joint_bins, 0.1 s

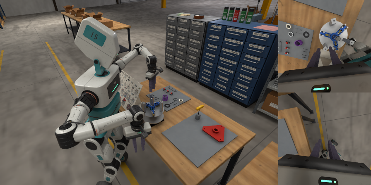R joints 129 66 -122 114 -75 88 -77, 399 -328 1028, 0 0 -100, -86 -50 0, 30. L joints 122 61 -107 123 -71 91 42, 361 251 1048, 1 -1 -100, -31 -95 0, 39. Torso joints 385. Base. Camera 579 -878 1789, -24 80 -56, 97 25 -5

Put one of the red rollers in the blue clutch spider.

128 128 128 128 128 128 128 60 122 137 126 119 120 128 104 77 128 128 128 128
